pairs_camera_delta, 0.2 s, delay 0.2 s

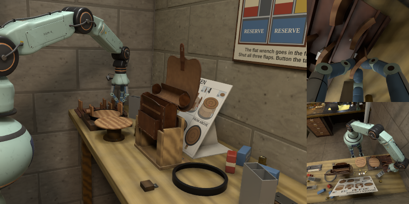R -176 -5 1411, -4 98 21, 91 -6 41, 11, tips 0 -14 146, 12 8 145, -11 7 146. Base. Camera 377, 4 -97 -23

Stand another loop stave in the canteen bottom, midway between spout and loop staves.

position x=+0 y=-2 z=+0 grip=-11 thumb thumb_x=+0 thumb_y=+3 thumb_z=-2 index index_x=-1 index_y=-1 index_z=-1 middle middle_x=+3 middle_y=-3 middle_z=-2 | base forward=+0 left=+0 turn_left=+0.0
